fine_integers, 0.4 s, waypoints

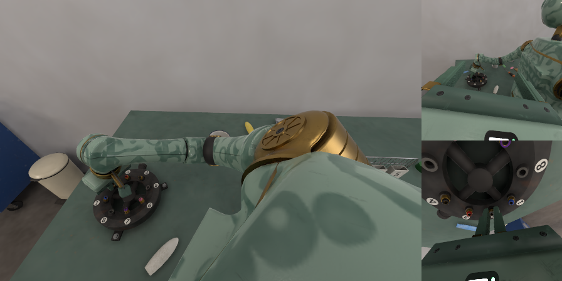R 519 -164 60, 37 3 -93, 0 100 3, 10. L 314 240 408, 10 -99 -7, -99 -10 -12, 110. Base. Head -61 44. Camera 105 -72 530, 35 -63 -69, -87 -48 0
51881,-16362,6048,32,27586,403,999,31352,24037,40825,12840,-12999,13319,11000,0,0,0,-10647,7678

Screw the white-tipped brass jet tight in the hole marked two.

52011,-16333,6034,11849,25300,2798,719,31380,24067,40801,12856,-12989,13339,11000,2,-35,6,-10641,7677
